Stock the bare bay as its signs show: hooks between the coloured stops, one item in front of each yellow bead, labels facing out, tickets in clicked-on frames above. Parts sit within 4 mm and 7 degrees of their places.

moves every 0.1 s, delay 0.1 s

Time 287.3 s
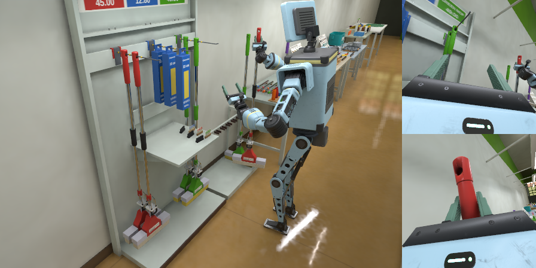C528 R616598863495441580600498505034e690656834 L546646696463440571589500546091e597666587

R490493454501487502500
R484496451501488502500
R480497451500489502500
R479498450500488501500e471506490
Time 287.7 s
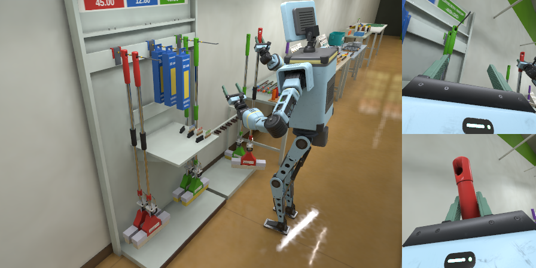C528 R612596843480440578597499524034e687658832 L546646696463440571589500546091e597666587

R479498449500488501500e470505489
R478498449501489500500e469506486
R478498449501489500500e468505484
R479498449501488500500e469504483
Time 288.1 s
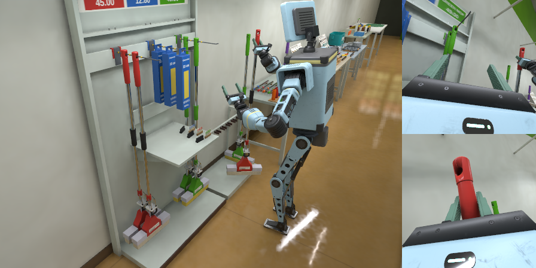C528 R603596821468440573591501541034e673661826 L546646696463440571589500546091e597666587

R479499450501488500500e470504481
R480498451501488500500e470503480
R481498452501488500500e473502480
R481499454501487500500e476502481
